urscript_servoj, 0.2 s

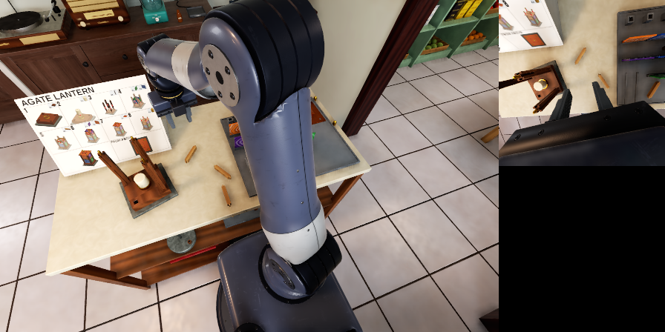R joints -21 29 80 -2 61 10, 525 170 276, 17 3 -99, 19 -98 0, 42. Torso joints 535. Base. Camera 7 131 757, 52 -18 -84, -33 -94 0
servoj([-0.3608, 0.4992, 1.4019, -0.0296, 1.0698, 0.1803])
rq_move(159)
set_torso([0.535])
set_base([0.000, 0.000, 0.0000])

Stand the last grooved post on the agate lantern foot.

servoj([-0.2458, 0.5210, 1.3679, -0.0162, 1.0847, 0.0854])
